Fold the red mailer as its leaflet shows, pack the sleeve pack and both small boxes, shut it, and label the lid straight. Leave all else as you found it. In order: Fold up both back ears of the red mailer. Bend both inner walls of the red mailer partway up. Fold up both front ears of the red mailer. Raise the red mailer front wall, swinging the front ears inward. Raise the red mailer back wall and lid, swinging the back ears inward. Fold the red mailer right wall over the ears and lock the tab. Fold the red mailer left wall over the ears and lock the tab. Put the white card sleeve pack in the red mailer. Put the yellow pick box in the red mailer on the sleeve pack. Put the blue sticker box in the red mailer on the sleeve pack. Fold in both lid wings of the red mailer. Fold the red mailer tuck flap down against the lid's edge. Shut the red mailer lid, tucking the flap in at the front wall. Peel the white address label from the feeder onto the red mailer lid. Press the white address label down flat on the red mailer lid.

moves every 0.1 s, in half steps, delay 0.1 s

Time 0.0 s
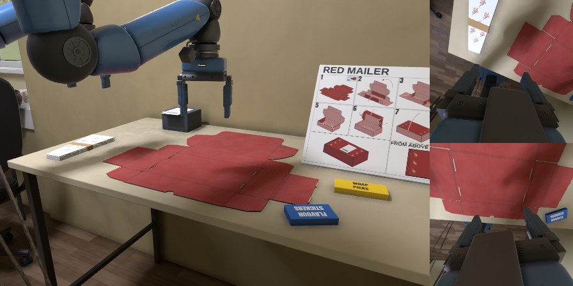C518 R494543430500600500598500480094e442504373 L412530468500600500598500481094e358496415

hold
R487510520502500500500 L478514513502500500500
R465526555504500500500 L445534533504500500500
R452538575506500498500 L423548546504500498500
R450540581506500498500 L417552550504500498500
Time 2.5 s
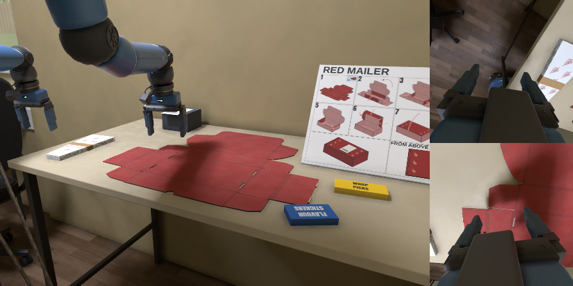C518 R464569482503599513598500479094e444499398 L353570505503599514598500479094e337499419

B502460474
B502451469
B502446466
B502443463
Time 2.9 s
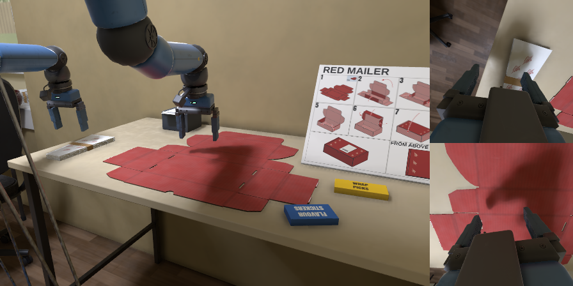C518 R493569472504599513596500471094e462499390 L384570504504599513596500471094e357499420

B502442463
B502444463
B502448466
B502454470
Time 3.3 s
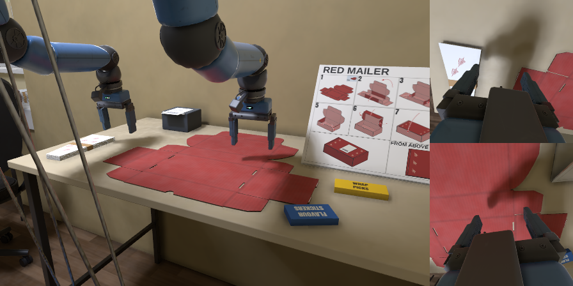C518 R530569453505599513592500461094e491499376 L426569497505599513592500460094e390499417

B502462475
B502472481
B501483488
B500493495
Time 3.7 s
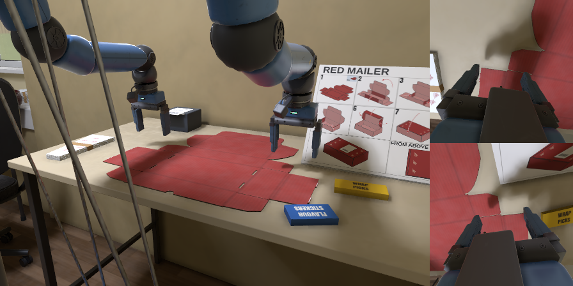C518 R551570441506599513589501455094e509499364 L450569492505599513589501455094e411499413

hold
hold
hold
hold
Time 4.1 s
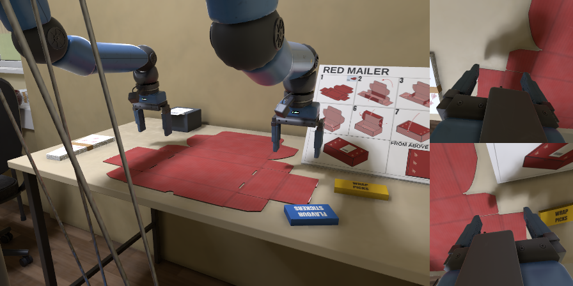C518 R552569439507599512589500454094e511499363 L451569491506599512589500454094e413499413

hold
hold
hold
hold
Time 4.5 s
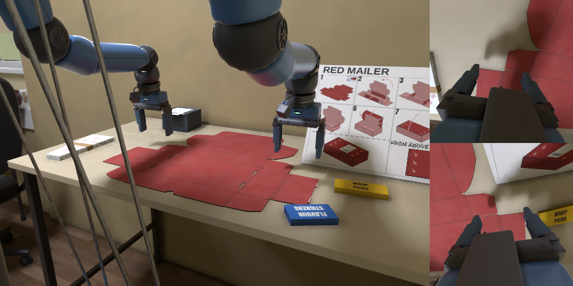C518 R553569439506599512589500454094e511499363 L452569491506599513589501454094e414499413

R498500500500500500460 L498502500500500500460
R500508502498500502460 L500508504498500502460
R504516504494500502460 L504516506494500502460
R506520506494500502500 L504520508494500502500
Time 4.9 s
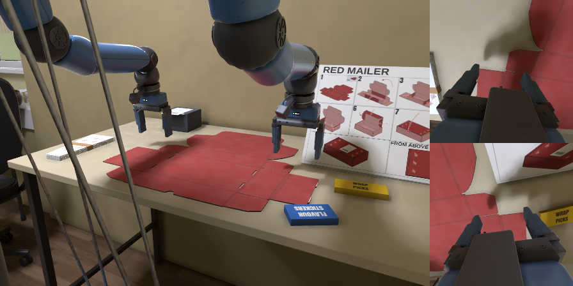C518 R552571439505599511589500454094e511498363 L452571491505599511589501454094e414498413

R504522506494500504500 L504520508494500504460
R504520506494500504460 L502518508492500504460
R504518504494500502460 L502518506492500502460
R502518504494500502460 L502520506494500502460
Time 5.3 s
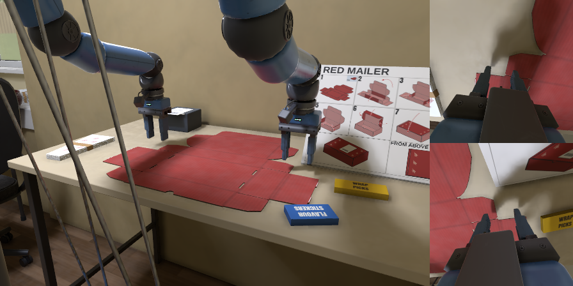C518 R554575441503600506589500454047e514495369 L453575493503600506589500454039e417495420

R502520504492500504460 L502520506494500504469
R504520506492502504500 L504518506494500504500
R504520506494502502500 L504520506494500502500
R500522504 L502524504
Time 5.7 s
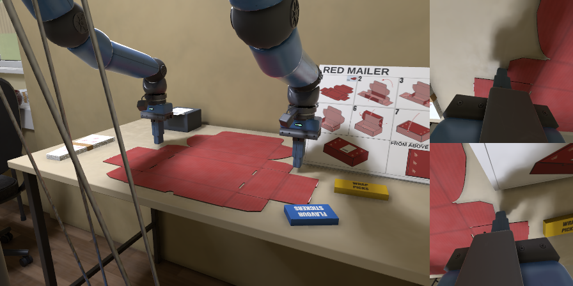C518 R554580442500600501588500453000e518491376 L454580494500600501589500454000e420491427

R498524500 L500524500
R498514498 L500514498
R498506500 L502508498
R490506504 L508506494
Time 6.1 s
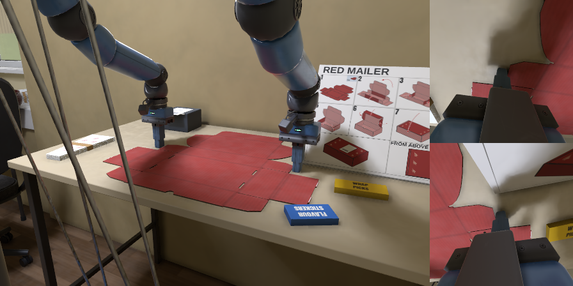C518 R554583442501600501588500453000e520488380 L454583495500600501589500454000e423488431

R484502508 L516504490
R484492506500500502500 L516492492
R490478504 L510480494
R488466506 L512466492
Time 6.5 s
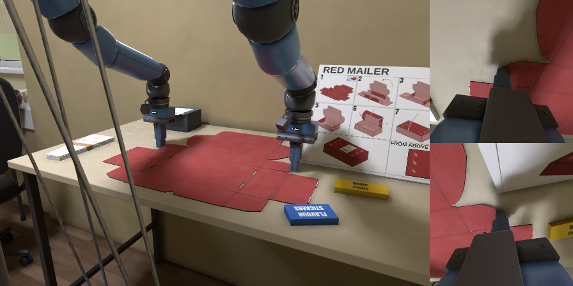C518 R553582443501600499588499453000e519489379 L455582494499600500589501454000e423489430

R484460506 L516460490
R478462509 L520462488
R480468508 L520470488
R498490500 L502492498498502498500
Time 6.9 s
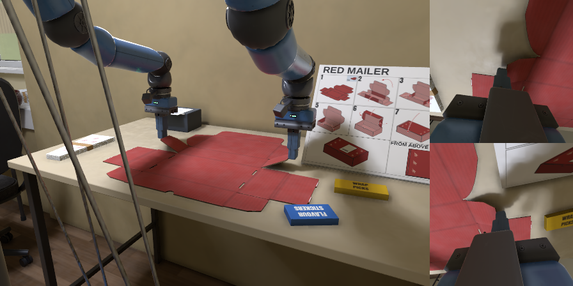C518 R551573444501600500588499453000e516491376 L457573493499600501589501454000e422491426

R518518490 L480518508
R524546489 L478546513
R514562494 L488562506
R498542500 L500540498
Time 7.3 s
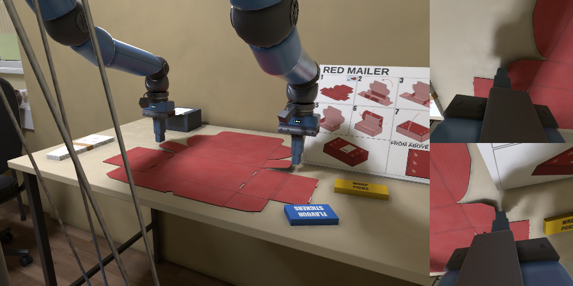C518 R554580442500600500588500453000e518491377 L454580495500600500588500453000e421490428

R490508504 L508506496
R488476506 L512478494
R490456504 L510458494
R482450506 L516452490
